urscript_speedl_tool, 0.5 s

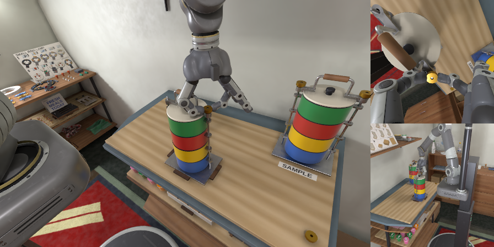R 33 291 415, 0 100 0, 97 0 24, 20, tips 0 -23 157, 30 106 171, 0 20 159, -30 108 170. Base. Camera 582, -7 62 78, 99 11 0

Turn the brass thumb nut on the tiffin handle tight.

speedl(in_tool([0.000, 0.000, 0.000, -0.01, 0.00, -0.56]), a=5)
rq_move(210)
set_thumb([0.000, -0.015, 0.004])
set_index([0.000, -0.009, 0.006])
set_middle([0.000, 0.020, 0.006])
set_ring([0.000, 0.000, 0.000])
set_base([0.000, 0.000, 0.000])
